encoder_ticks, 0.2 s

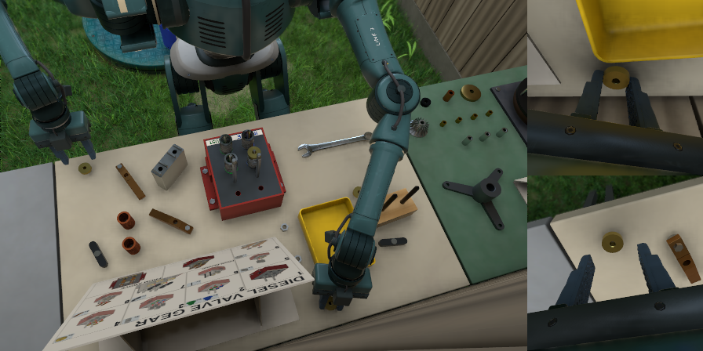R joints 82 128 -109 143 -111 63 -161, 186 -421 59, 16 0 -99, 1 100 0, 52. L joints 79 6 -97 42 -98 57 -161, 666 60 19, 32 -12 -94, 35 94 -1, 28. Torso joints 393. Base. Camera 711 -156 881, -40 16 -90, 28 96 5
2986,3501,810,3672,788,2761,220,52,2944,2121,945,2529,933,2696,218,28,393,0,0,2048

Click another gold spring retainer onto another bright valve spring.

2986,3501,810,3673,788,2760,219,52,2962,2132,947,2554,935,2712,229,18,393,0,0,2048
